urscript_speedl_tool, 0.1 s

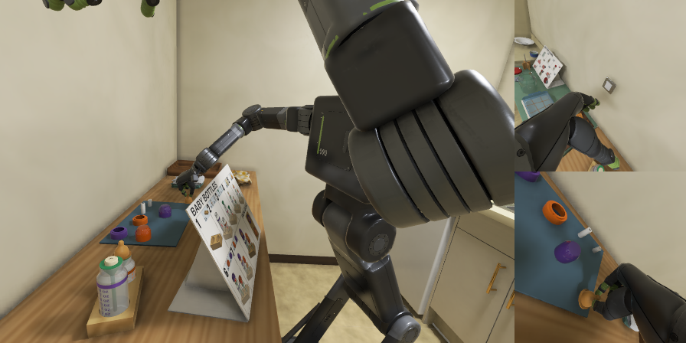R -280 405 1009, 4 93 36, -99 0 13, 1, tips 15 35 125, 16 57 126, 6 44 69, -10 41 62, -22 40 56. L -177 -105 302, -70 58 41, 43 -12 90, 96, tips 15 12 123, 21 -106 124, 4 -106 125, -13 -107 122, -28 -104 102. Base. Camera 1300, 2 26 97, 100 -9 0

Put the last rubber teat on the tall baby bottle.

speedl(in_tool([0.151, 0.020, -0.176, -0.20, 0.01, -0.55]), a=5) # right
rq_move(255) # right
set_thumb([0.000, 0.000, 0.000]) # right
set_index([0.000, 0.000, 0.000]) # right
set_middle([0.000, 0.000, 0.000]) # right
set_ring([0.000, 0.000, 0.000]) # right
set_little([0.000, 0.000, 0.000]) # right
speedl(in_tool([0.000, 0.000, 0.000, 0.00, 0.00, 0.00]), a=5) # left
rq_move(0) # left
set_thumb([0.000, 0.000, 0.000]) # left
set_index([0.000, 0.000, 0.000]) # left
set_middle([0.000, 0.000, 0.000]) # left
set_ring([0.000, 0.000, 0.000]) # left
set_little([0.000, 0.000, 0.000]) # left
set_base([0.000, 0.000, 0.00])
